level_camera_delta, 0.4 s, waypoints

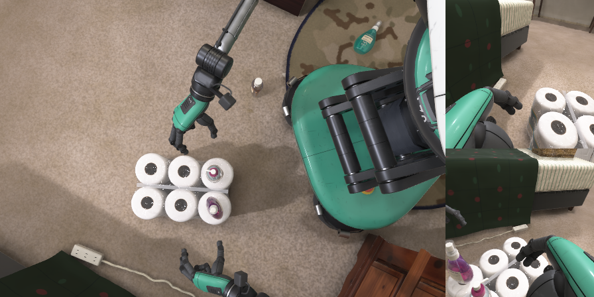R -64 771 132, 22 86 -46, -90 0 -44, 68, tips 15 5 124, 23 88 125, 7 89 125, -10 40 66, -21 39 59. L -58 867 -157, -18 74 65, 96 0 26, 84, tips 15 3 124, 23 -96 126, 6 -96 125, -10 -40 66, -21 -39 59. Camera 1191, 0 99 15, 100 0 0

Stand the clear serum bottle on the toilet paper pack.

done
